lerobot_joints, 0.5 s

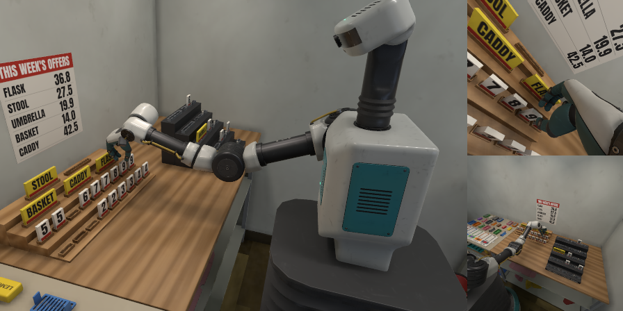R joints 65 -4 47 -19 -66 0, 753 -240 104, 7 -28 -96, 100 -1 7, 20, tips 15 30 125, 24 64 125, 6 64 126, -10 40 66, -22 39 60. Torso joints 267. Base. Camera 185 607 619, 17 -88 -44, -97 -23 9
{"j1.pos": 65.3, "j2.pos": -4.4, "j3.pos": 47.3, "j4.pos": -19.3, "j5.pos": -66.0, "j6.pos": 0.0, "grip.pos": 20, "thumb_x.pos": 14.9, "thumb_y.pos": 29.5, "thumb_z.pos": 124.5, "index_x.pos": 24.2, "index_y.pos": 64.0, "index_z.pos": 125.4, "middle_x.pos": 6.1, "middle_y.pos": 64.1, "middle_z.pos": 125.6, "ring_x.pos": -10.1, "ring_y.pos": 40.1, "ring_z.pos": 66.0, "little_x.pos": -21.8, "little_y.pos": 39.2, "little_z.pos": 59.5, "t1.pos": 267.2, "forward.pos": 0.0, "left.pos": 0.0, "turn_left.pos": 0.0}

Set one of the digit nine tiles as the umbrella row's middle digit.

{"j1.pos": 65.6, "j2.pos": -4.2, "j3.pos": 45.9, "j4.pos": -19.2, "j5.pos": -65.4, "j6.pos": 0.1, "grip.pos": 21, "thumb_x.pos": 14.8, "thumb_y.pos": 29.1, "thumb_z.pos": 124.6, "index_x.pos": 24.1, "index_y.pos": 64.0, "index_z.pos": 125.4, "middle_x.pos": 6.1, "middle_y.pos": 64.0, "middle_z.pos": 125.7, "ring_x.pos": -10.1, "ring_y.pos": 40.0, "ring_z.pos": 65.7, "little_x.pos": -21.0, "little_y.pos": 39.2, "little_z.pos": 58.9, "t1.pos": 267.2, "forward.pos": 0.0, "left.pos": 0.0, "turn_left.pos": 0.0}
